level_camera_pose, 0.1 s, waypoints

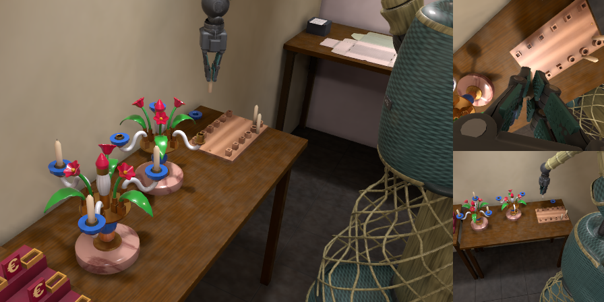R -1 620 1469, 0 100 -2, 99 0 16, 7. Base. Camera 885, 4 53 85, 100 -8 0
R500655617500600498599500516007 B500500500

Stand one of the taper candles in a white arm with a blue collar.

R484647610500600498600500498000
